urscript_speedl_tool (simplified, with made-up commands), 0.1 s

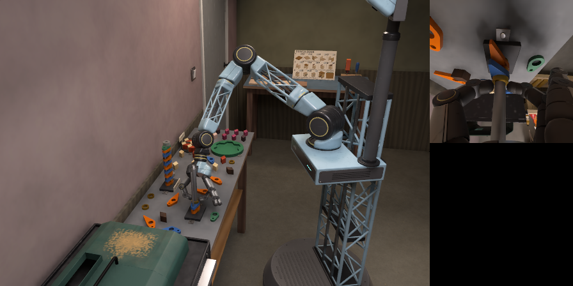R -109 942 1382, -13 83 -55, 97 0 -23, 23, tips 0 -26 158, 30 106 171, 0 20 160, -30 101 174. Base. Camera 1017, -1 43 90, 100 2 0

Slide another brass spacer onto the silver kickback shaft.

speedl(in_tool([0.000, 0.000, 0.000, 0.00, 0.00, 0.00]), a=5)
rq_move(241)
set_thumb([0.000, -0.055, 0.033])
set_index([0.000, 0.000, 0.000])
set_middle([0.000, 0.071, 0.043])
set_ring([0.000, 0.000, 0.000])
set_base([0.000, 0.000, 0.00])
